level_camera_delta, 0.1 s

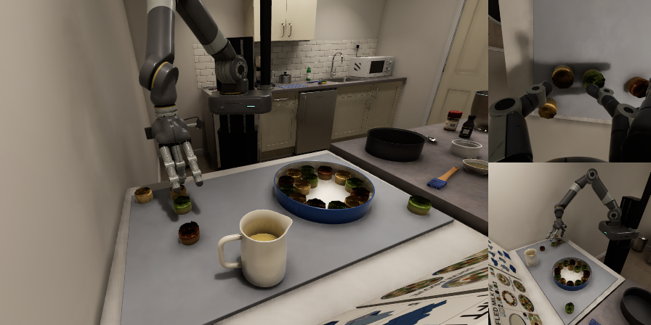R -217 328 629, 2 100 -3, 47 -4 -88, 56, tips 0 -41 175, 30 125 157, 0 39 178, -30 125 157. Base. Camera 435, -2 43 90, 100 4 0

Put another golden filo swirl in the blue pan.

R446500500500495500501t500500500i500500500m500500500r500500500 B500500500
